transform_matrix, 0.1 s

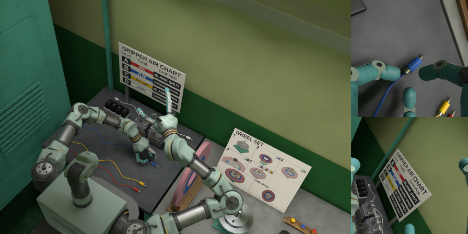R 484 -18 590, 66 75 -7, 75 -65 13, 142, tips 0 -82 147, 71 41 147, -71 41 147. L 556 45 34, 3 -62 -79, 3 -79 62, 29, tips 0 22 133, 20 -11 133, -19 -11 133. Base. Camera -321 -472 1637, 58 27 -77, 52 -85 9
right matrix: -0.053 0.753 0.656 0.484 0.140 -0.645 0.751 -0.018 0.989 0.131 -0.071 0.590; gripper: 0.142; thumb: 0.000 -0.082 0.147; index: 0.071 0.041 0.147; middle: -0.071 0.041 0.147
left matrix: 0.999 0.029 0.030 0.556 0.041 -0.787 -0.616 0.045 0.006 0.616 -0.788 0.034; gripper: 0.029; thumb: 0.000 0.022 0.133; index: 0.020 -0.011 0.133; middle: -0.019 -0.011 0.133
base: 0.000 0.000 0.000

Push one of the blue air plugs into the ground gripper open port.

right matrix: -0.052 0.753 0.656 0.485 0.140 -0.645 0.751 -0.018 0.989 0.131 -0.072 0.590
left matrix: 0.999 0.029 0.019 0.554 0.034 -0.786 -0.617 0.029 -0.003 0.617 -0.787 0.013; index: 0.020 -0.012 0.133; middle: -0.020 -0.011 0.133
